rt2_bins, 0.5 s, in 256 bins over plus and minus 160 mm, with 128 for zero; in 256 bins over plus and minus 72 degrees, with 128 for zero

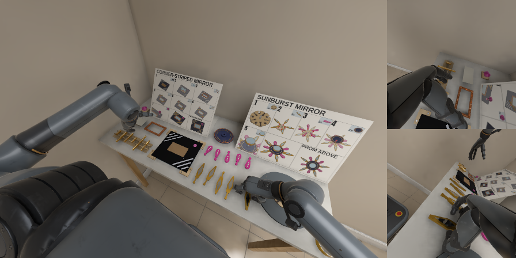R 385 -53 4, 1 7 -100, 1 100 7, 23, tips 17 19 108, 26 73 109, 6 44 75, -13 40 66. L 375 509 165, 70 7 -71, 53 -72 45, 96, tips 17 13 122, 29 -106 123, 6 -107 125, -18 -107 121. Base. Camera 117 42 612, 57 36 -74, 54 -84 0

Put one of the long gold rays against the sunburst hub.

0 128 128 125 128 128 128 194 128 128 128 128 128 128 128 128 128 128 128 128 128 128 128 128 128 128 0 128 128 128 128 128 128 128 128 128 128 128 128 128 128 128
